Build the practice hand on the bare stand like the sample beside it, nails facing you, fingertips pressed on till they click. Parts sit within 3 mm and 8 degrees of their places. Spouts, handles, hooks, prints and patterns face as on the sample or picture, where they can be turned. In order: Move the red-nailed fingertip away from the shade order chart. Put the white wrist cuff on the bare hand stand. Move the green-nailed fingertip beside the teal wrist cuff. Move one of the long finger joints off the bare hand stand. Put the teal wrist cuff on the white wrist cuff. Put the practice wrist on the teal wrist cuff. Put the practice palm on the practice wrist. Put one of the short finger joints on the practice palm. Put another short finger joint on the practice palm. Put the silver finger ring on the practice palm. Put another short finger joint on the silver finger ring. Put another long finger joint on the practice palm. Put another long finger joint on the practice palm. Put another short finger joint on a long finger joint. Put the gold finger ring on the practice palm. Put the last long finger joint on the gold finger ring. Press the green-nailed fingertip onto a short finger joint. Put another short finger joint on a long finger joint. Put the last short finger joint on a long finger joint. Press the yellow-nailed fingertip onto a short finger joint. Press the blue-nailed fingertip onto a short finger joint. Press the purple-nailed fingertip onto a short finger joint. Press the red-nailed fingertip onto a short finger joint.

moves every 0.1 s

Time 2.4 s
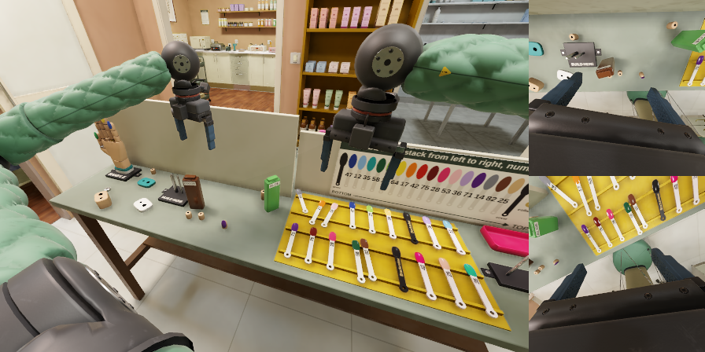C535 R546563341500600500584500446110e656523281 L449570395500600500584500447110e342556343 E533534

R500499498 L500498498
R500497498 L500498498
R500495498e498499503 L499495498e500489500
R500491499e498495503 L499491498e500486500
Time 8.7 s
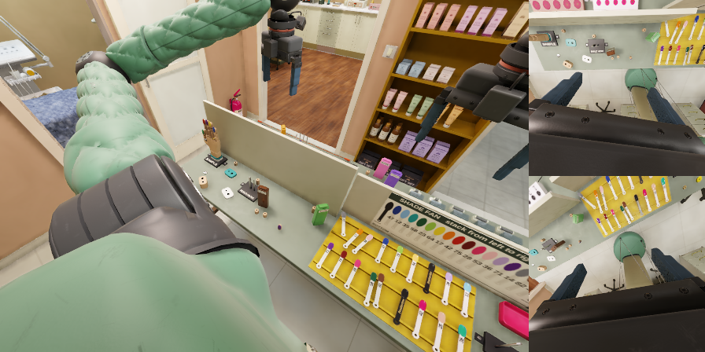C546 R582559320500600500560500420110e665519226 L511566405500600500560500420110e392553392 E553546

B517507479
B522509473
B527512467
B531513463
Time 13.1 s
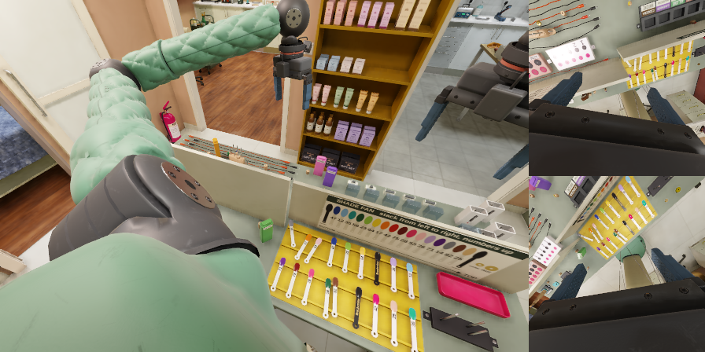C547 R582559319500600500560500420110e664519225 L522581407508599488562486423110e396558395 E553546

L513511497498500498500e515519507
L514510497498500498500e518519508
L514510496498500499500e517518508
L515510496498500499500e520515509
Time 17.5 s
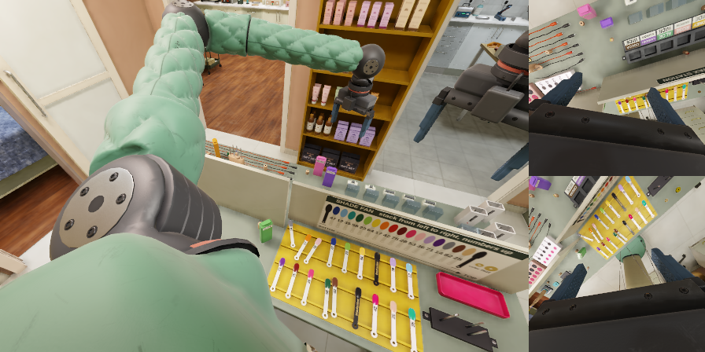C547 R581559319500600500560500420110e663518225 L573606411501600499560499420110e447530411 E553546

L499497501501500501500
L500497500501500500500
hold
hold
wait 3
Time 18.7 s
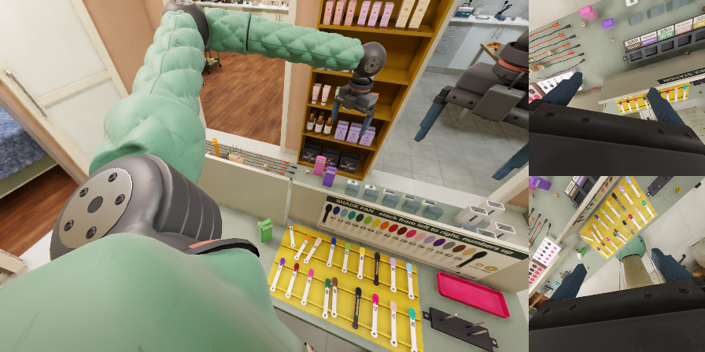C547 R581559319500600500560500420110e663519225 L573605411500600500560500420110e447529411 E553546

L505498493501505500460
L513498488502511499460e521496502
L524498480502518497460e529495502
L532498473502524496460e535496502
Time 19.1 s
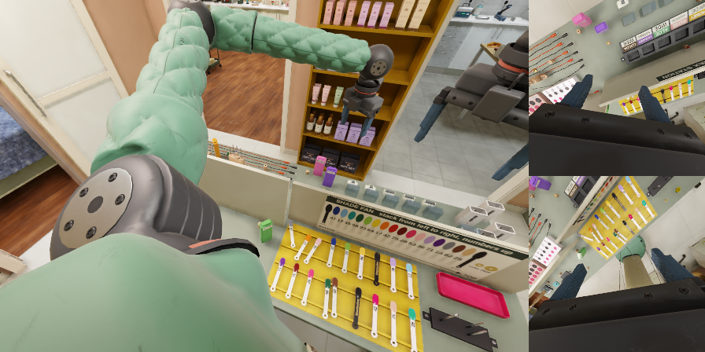C547 R581559319500600500560500420110e663519225 L579605407502600501547500412070e453528412 E553546

L539499467502530495470e540499502
L544498464502534494500e542501502
L544499463501535494500e543503501
L545498461500536494500e547503499
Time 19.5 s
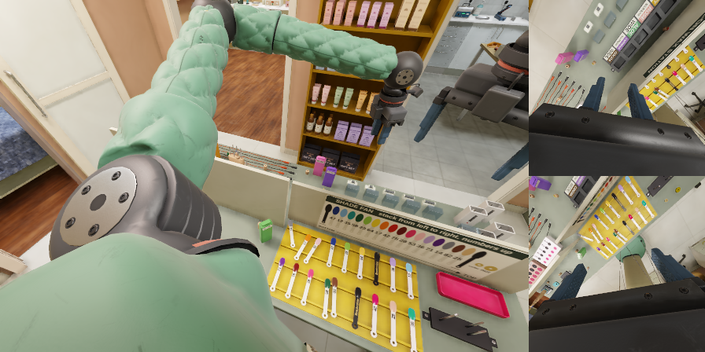C547 R581559319500600500560500420110e663519225 L594606395509600501508501400040e467527412 E553546

L543498462499535494500e545505498
L543498462498534494500e546508497
L543498461497535494500e548512496
L544499459496535494500e551514494
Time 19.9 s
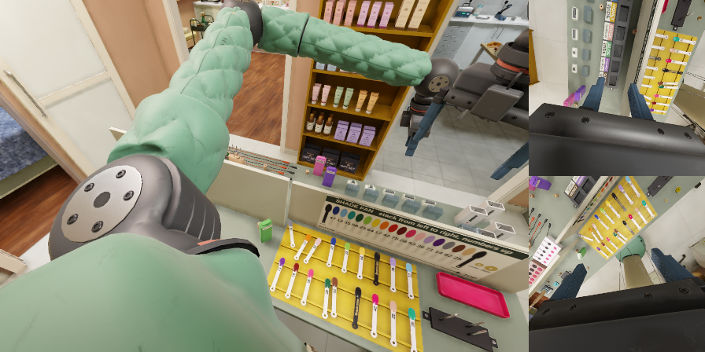C547 R581559319500600500560500420110e662518225 L615605377516598491451500413040e485528411 E553546

L543502460496535495500e550518493
L541506461496535495500e551522491
L539513462495535496500e554526488
L537520464494535497500e557532485
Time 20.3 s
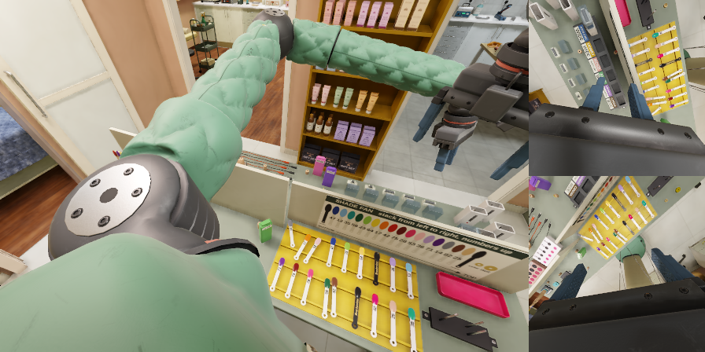C547 R581559319500600500560500420110e662518226 L631608363515596477417500444040e505535408 E553546

L531530468494535497500e553539484
L525538472494535498500e550544482
L517544480494534499500e544544481
L511550485494535500500e544543478
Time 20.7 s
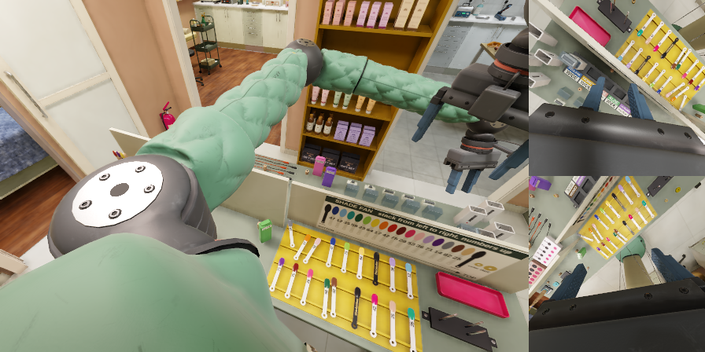C547 R580559320500600500560500420110e661518226 L644625350499593463400499499040e523550401 E553546

L504552491494532500500e536543479
L500552494495528500500e532539479
L498554497498517500500
L499554498500506500500
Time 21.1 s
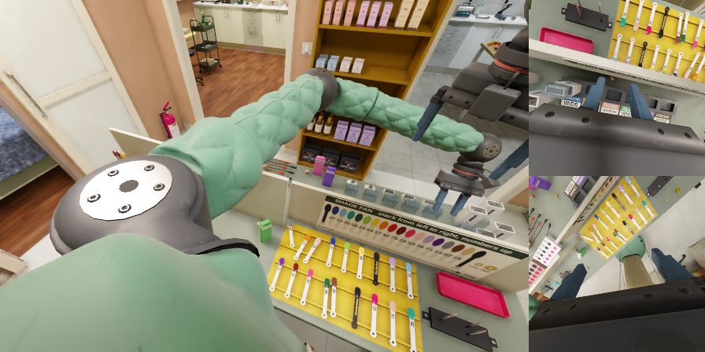C547 R580559319500600500560500420110e661518226 L645648348483590459407500537040e533565395 E553546

L499554499e515536485
L499555499e515533484
L499553500e515534483
L499553500e513535482
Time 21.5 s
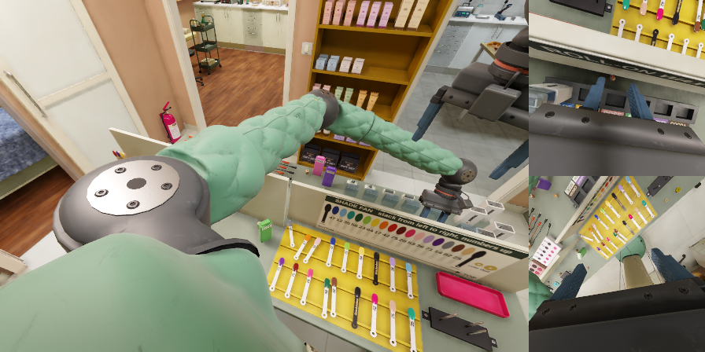C547 R580559319500600500560500420110e661518226 L645672348483590459407500538040e537578391 E553546

L499552499e515535480
L499547499e514533480
L500533498e513526482
L499522499e511519485
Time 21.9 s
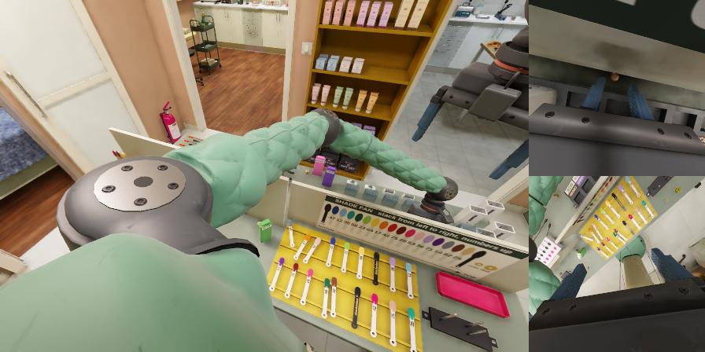C547 R580559319500600500560500420110e661518226 L645693348483590459407500538040e539589385 E553546

L499509500
hold
hold
L500498499
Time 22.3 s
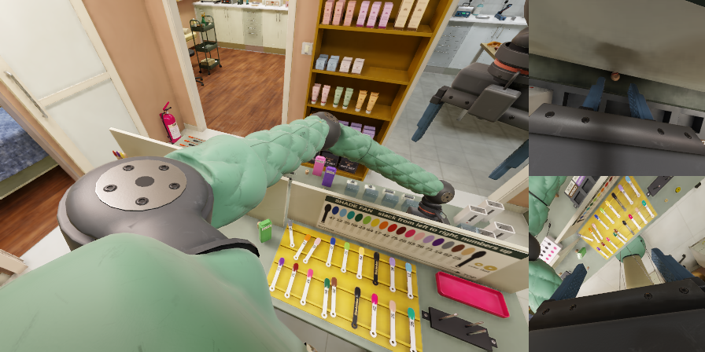C547 R580559319500600500560500420110e661518226 L645695348483590460407500538040e540591385 E553546

hold
hold
L500498500
hold
hold
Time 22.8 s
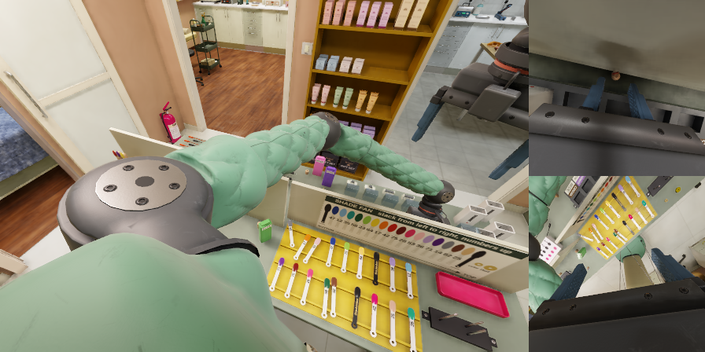C547 R580559320500600500560500420110e661518226 L645695348483590460407500538040e540591384 E553546

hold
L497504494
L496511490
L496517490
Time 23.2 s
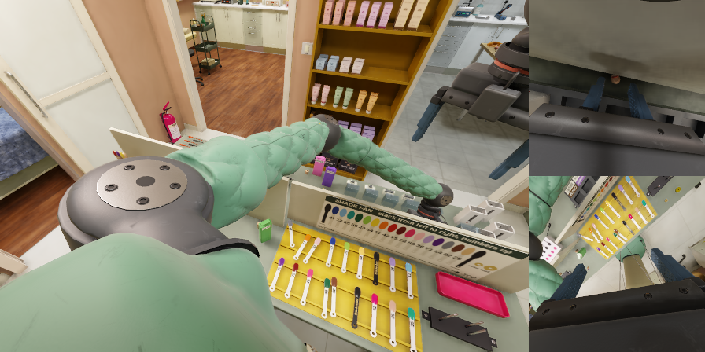C547 R580559320500600500560500420110e661518226 L645699346483590460407500538040e540592384 E553546

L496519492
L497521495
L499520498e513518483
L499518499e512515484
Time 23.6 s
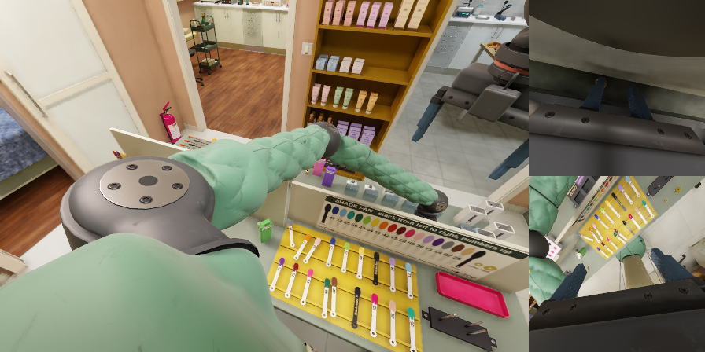C547 R580559320500600500560500420110e662518226 L645705345484590459407500538039e541597382 E553546

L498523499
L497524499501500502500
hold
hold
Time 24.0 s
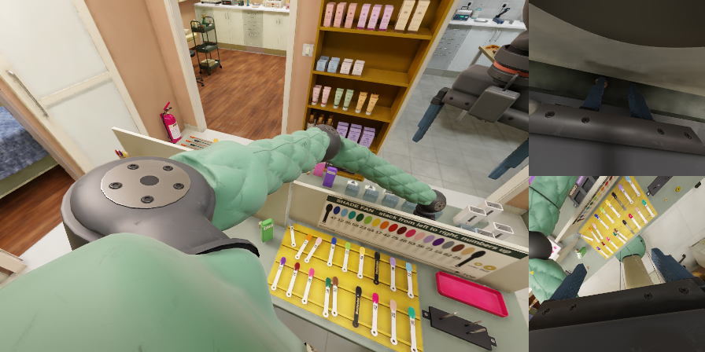C546 R582559321500600500560500420110e665519228 L648705347486589457408504538039e544599382 E553546

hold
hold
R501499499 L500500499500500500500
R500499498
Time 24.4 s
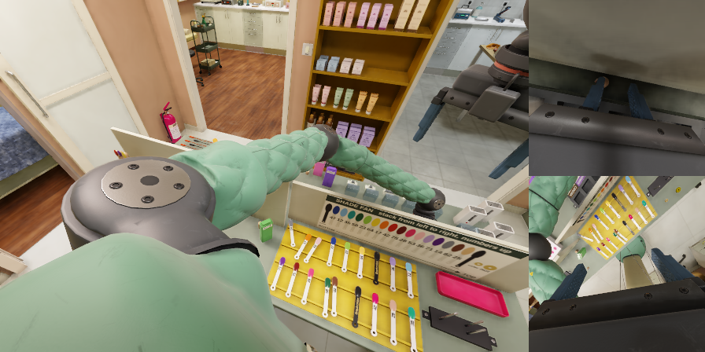C546 R582559321500600500560500420110e663520227 L647705347487589456408506538040e541599382 E553546

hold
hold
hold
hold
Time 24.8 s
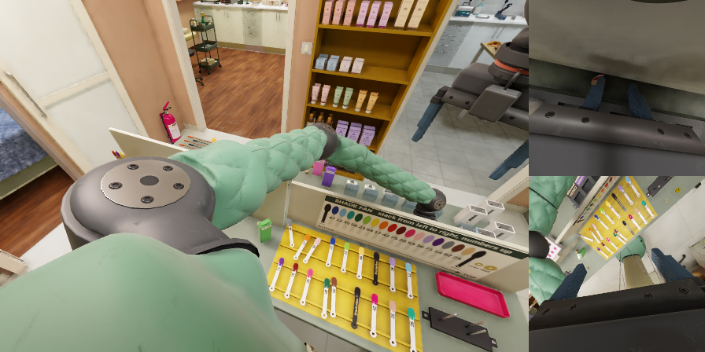C547 R580559319500600500560500420110e661518226 L645705345487589456408505538040e539599382 E553546

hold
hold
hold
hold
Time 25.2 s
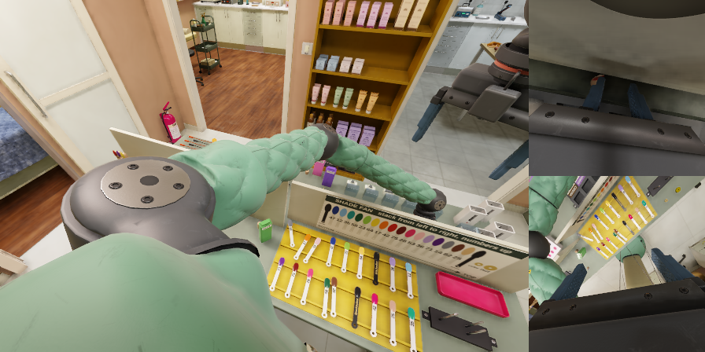C547 R580559320500600500560500420110e662519226 L646705345486589457408504538040e540599382 E553546

hold
hold
L501494499
L504490500
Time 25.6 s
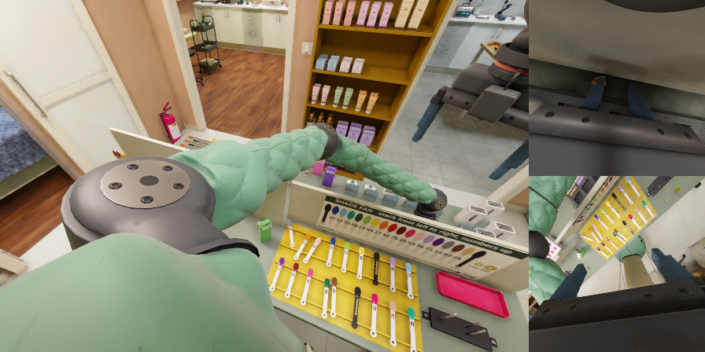C547 R580559319500600500560500420110e661518226 L646704345486589457408504538040e540598382 E553546

L507489501
L507491501
L506492500e514500489
L506492500
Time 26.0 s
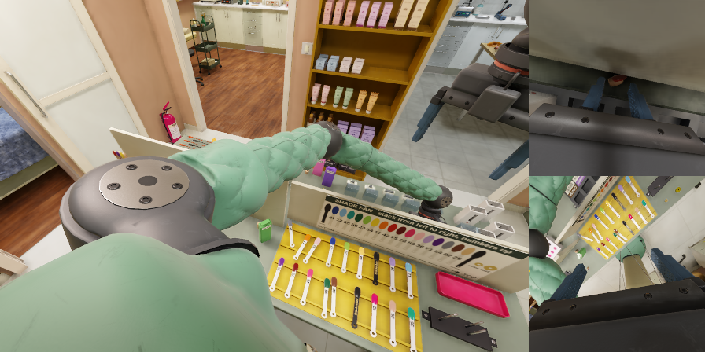C547 R580559319500600500560500420110e661518226 L649701346486589457408504538040e542596381 E553546

L504491500
L502490500
L501486500
L501483500
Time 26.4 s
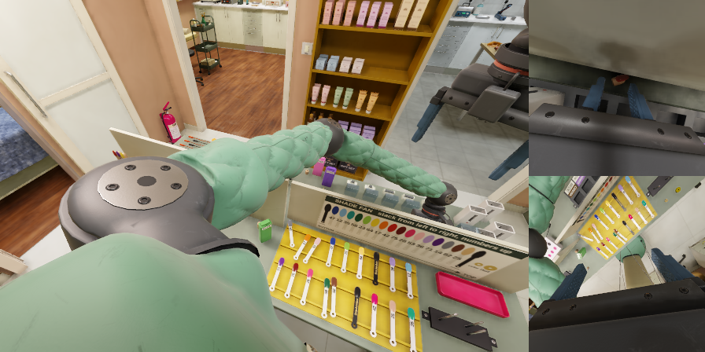C547 R580559319500600500560500420110e661518226 L650696346486589457408504538040e542594381 E553546

L505481499
L510481499
L511485499
L509490498e517500486
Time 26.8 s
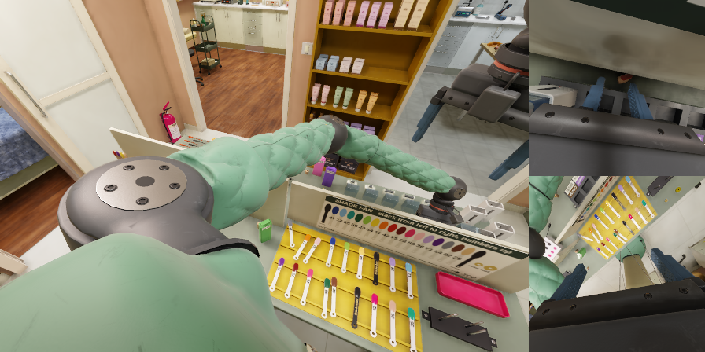C547 R580559319500600500560500420110e661518226 L654690346486589457408504538040e544591381 E553546

L505495498
hold
hold
L499498500
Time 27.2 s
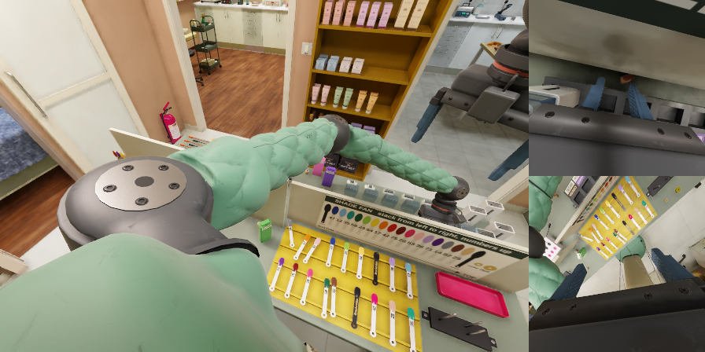C547 R580559319500600500560500420110e661519226 L655690346486589457408504538040e545591380 E553546

hold
hold
L498498499
hold
hold
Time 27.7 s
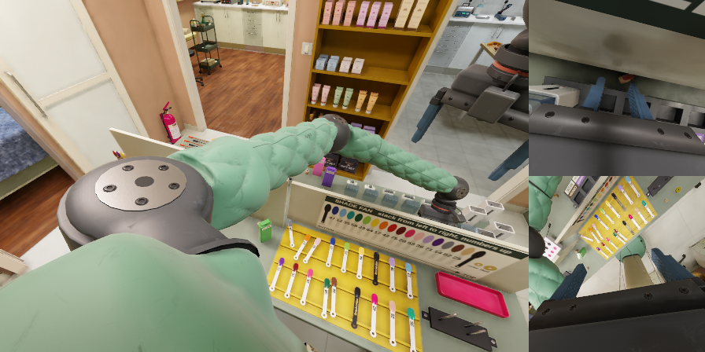C547 R580559319500600500560500420110e661519226 L655690346486589457408504538040e545590381 E553546

hold
L495505499502500502512
L490513498503500503500
L487518496502500502500
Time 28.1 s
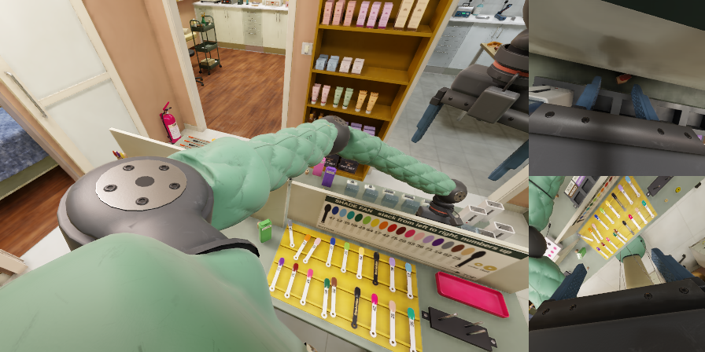C547 R580559319500600500560500420110e661519226 L653692346484590459408501538052e545591380 E553546

L487519496501500501500
L487520496e504514491
L488520496
L492517497
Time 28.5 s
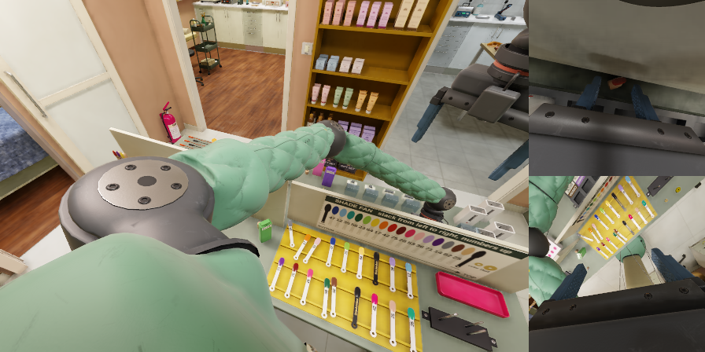C547 R580559319500600500560500420110e661518226 L648702344483590459408500538052e544595380 E553546

L495514497
L498513497
L498514497
L499512497
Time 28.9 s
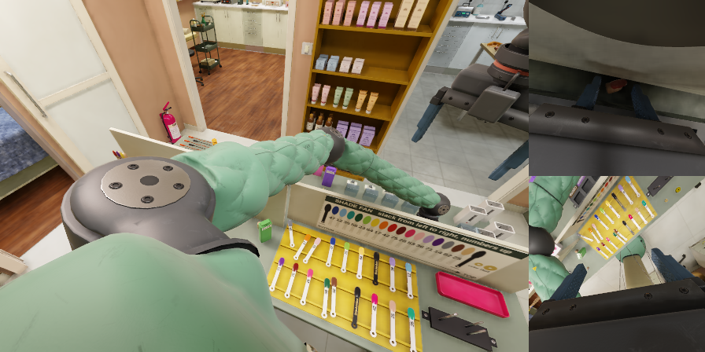C547 R580559319500600500560500420110e661518226 L647709344483590459408500538052e543599378 E553546

L499509498
L499505499
hold
hold
hold
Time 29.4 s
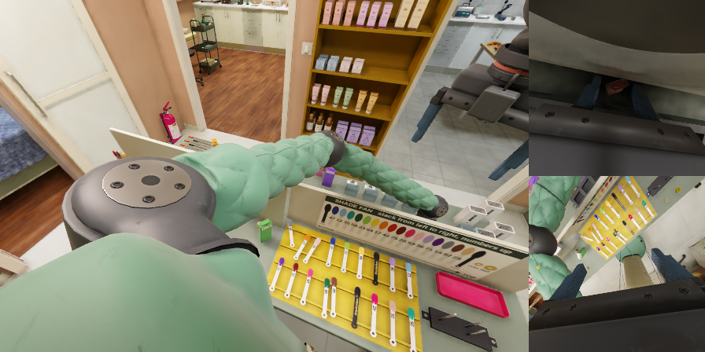C547 R580559319500600500560500420110e661518226 L647711344483590459408500538052e544602377 E553546

L499498499501500500496
hold
hold
L499499499500499500496
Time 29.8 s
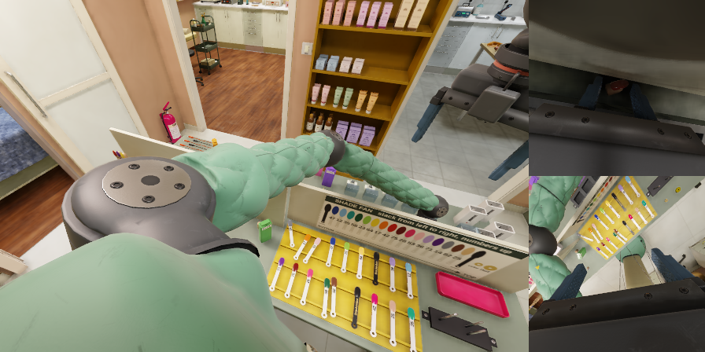C547 R580559319500600500560500420110e661518226 L647711344483590460408500538048e544601377 E553546

hold
L499499499500500500496
hold
L500497499500500500496
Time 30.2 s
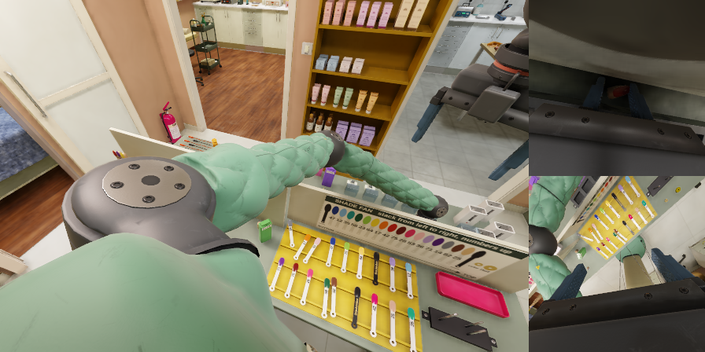C547 R580559319500600500560500420110e661518226 L647711343483590460407500538040e544602377 E553546

L500493501
L500489503500500500496e508499494
L500485504e507495496
L500481505500500500496e506494498
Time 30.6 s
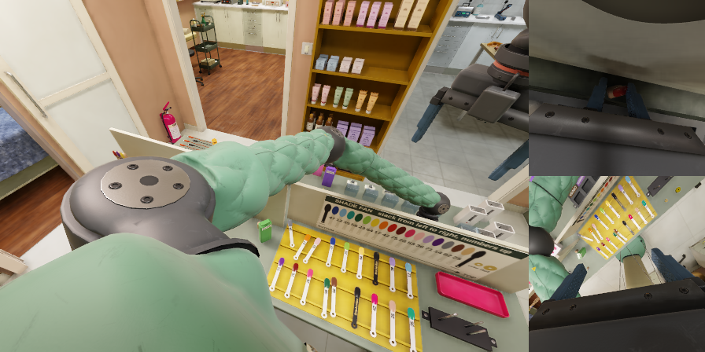C547 R580559319500600500560500420110e661519226 L647707345483590459407500537032e544599378 E553546

L500477507
L500475507500500500496
L499477506
L500481505500500500505
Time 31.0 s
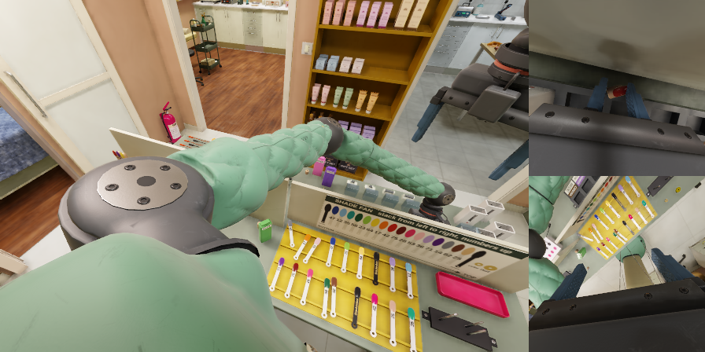C547 R580559319500600500560500420110e661518226 L648697348483590459407500537032e542594382 E553546

L500489502
hold
hold
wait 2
L490499503
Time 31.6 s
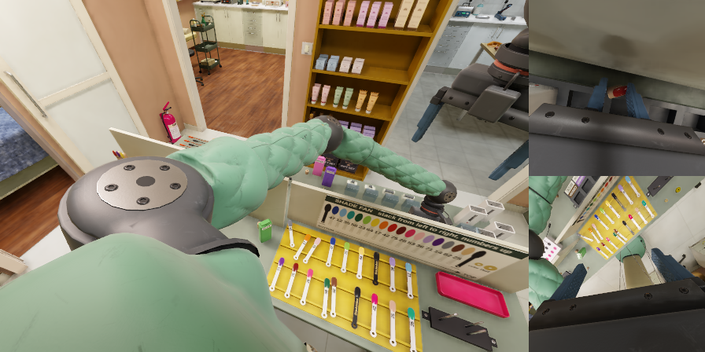C547 R580559319500600500560500420110e661518226 L648696349483590459407500537032e541593383 E553546

L480499507e492501505
L467499513e482500513
L459499516e473499518
L452500519e467500520
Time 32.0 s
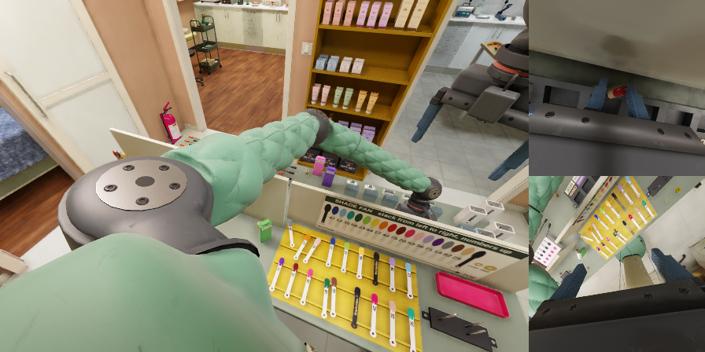C547 R580559319500600500560500420110e661519226 L638697353483590460407500537032e530590391 E553546

L450499520e463498520
L449499521e462498519
L450500519e463500516
L449500520e462499515
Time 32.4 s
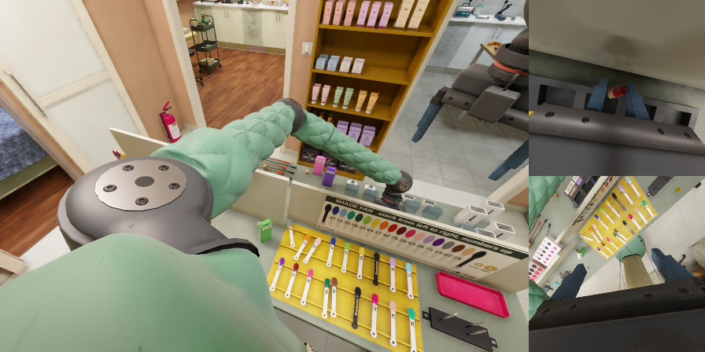C547 R580559319500600500560500420110e662519226 L614697362484590459407500537032e512587401 E553546

L450500520e463499513
L450500519e462497512
L449500520e461496511
L450500521e462497509
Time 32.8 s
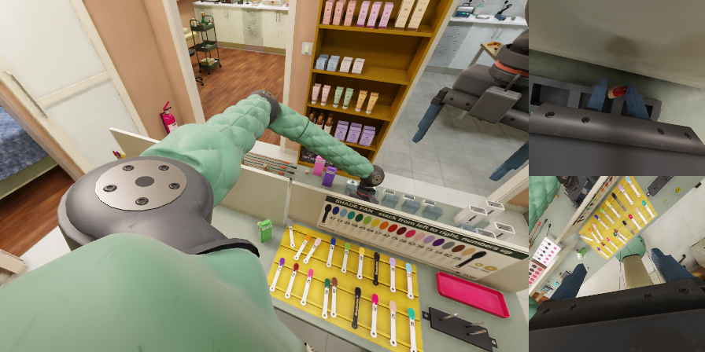C547 R581559319500600500560500420110e662519225 L592698372484590459407500537032e492584408 E553546

L451500522500502500500e465497507
L452501525501510500500e472496505
L454502529501518500500e481497503
L456504534501524500500e487497502
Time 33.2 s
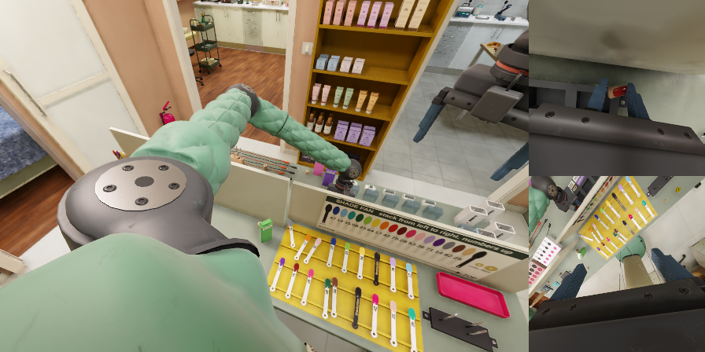C547 R581559319500600500560500420110e663519225 L575699381480590462411500546032e477581411 E553546

L457505537501527500500e489498501
L457505538501529500500e490497501
L458505538501528500500e490497501
L460504536501527499500e489498501
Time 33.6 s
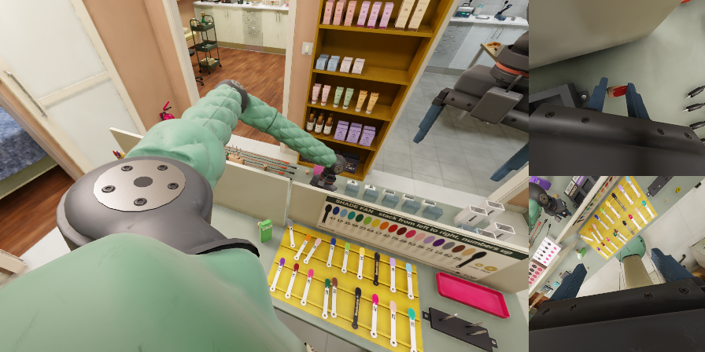C547 R581560319500600500560500420110e663519225 L554702399467591475440500580032e468578412 E553546

L464504533501525499500e491496501
L474504523501519499500e495500500
L482505516501513500500e499504499
L490508508e507506499
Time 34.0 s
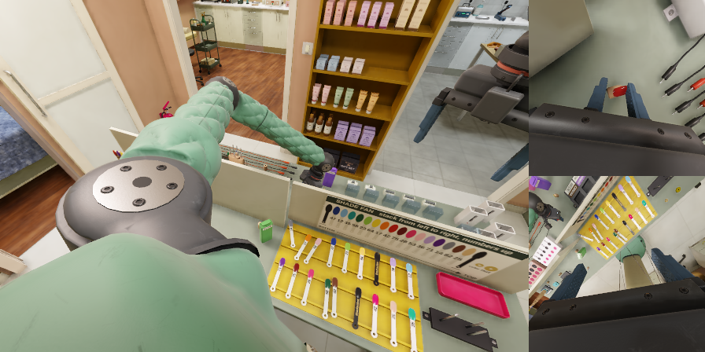C547 R581559319500600500560500420110e663519225 L542705411462591486466500594032e463576412 E553546

L497509503501502500500e512507499
L500510499e512511498
L500509499
L499505499
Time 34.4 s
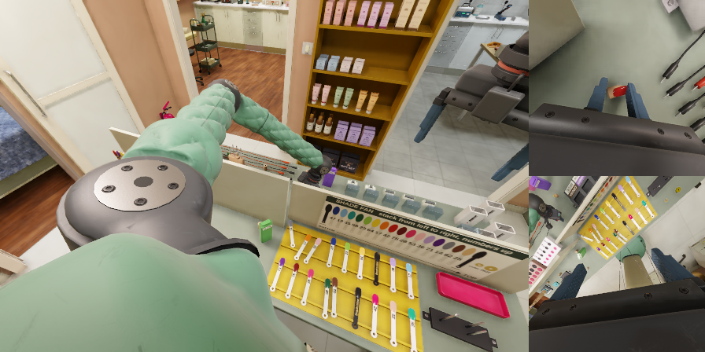C547 R581559319500600500560500420110e663519225 L541709412461591487468500595032e464578412 E553546

hold
hold
hold
hold
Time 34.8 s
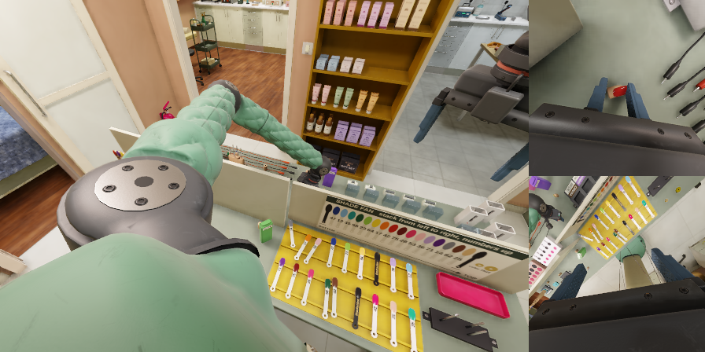C547 R581559319500600500560500420110e663519225 L541710412462591487468500595032e464578412 E553546

hold
L500498498
L501498498
hold
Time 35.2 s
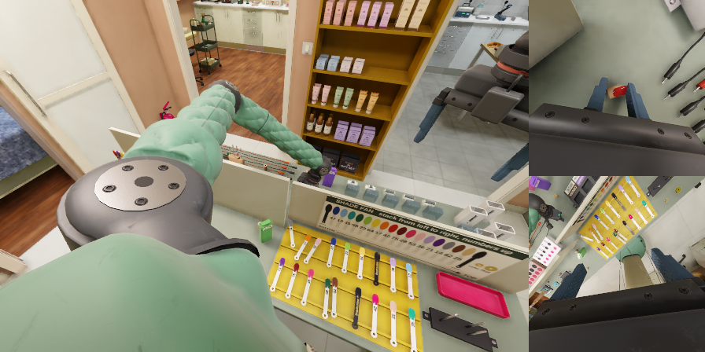C547 R581559319500600500560500420110e663519225 L541710412462591487468500595032e464578412 E553546

hold
hold
R506502492 L499499498500500500514
R514506486501501500500 L499500498
